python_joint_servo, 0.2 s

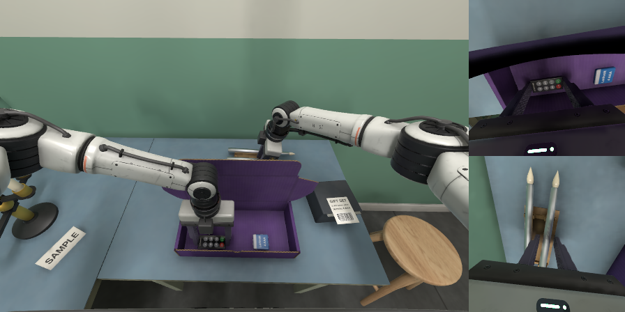R joints 75 16 -99 54 -92 58 -47, 606 -102 776, 14 16 -98, -99 9 -12, 38. L joints 80 21 -115 105 83 -66 85, 313 66 768, -17 1 -99, -2 -100 0, 81. Torso joints 391. Base. Head 0 50. Camera 147 0 1355, 64 0 -77, 0 -100 0
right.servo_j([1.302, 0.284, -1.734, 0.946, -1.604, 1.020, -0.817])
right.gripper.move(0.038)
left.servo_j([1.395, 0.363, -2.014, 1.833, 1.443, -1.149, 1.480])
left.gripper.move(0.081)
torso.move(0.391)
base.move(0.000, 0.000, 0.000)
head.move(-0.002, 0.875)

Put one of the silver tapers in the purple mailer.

right.servo_j([1.302, 0.283, -1.734, 0.945, -1.604, 1.018, -0.817])
left.servo_j([1.393, 0.365, -2.012, 1.833, 1.441, -1.149, 1.480])
left.gripper.move(0.071)
head.move(0.000, 0.874)
